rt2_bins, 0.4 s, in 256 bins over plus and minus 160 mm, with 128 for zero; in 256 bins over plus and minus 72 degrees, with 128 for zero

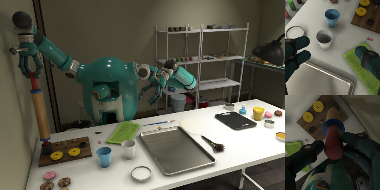R 485 -260 429, 0 0 -100, -35 -94 0, 24, tips 0 -20 145, 12 20 146, -12 22 147. L 402 250 266, 51 -60 -61, -76 -64 -1, 65, tips 0 42 145, 12 -40 146, -12 -40 146. Base. Camera 1442 242 652, -94 -1 -33, 0 100 -3

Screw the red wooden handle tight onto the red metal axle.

0 128 128 128 128 128 128 189 128 126 128 128 131 128 128 128 128 128 128 128 128 128 128 122 128 128 128 128 128 128 128 128 128 128 128 128
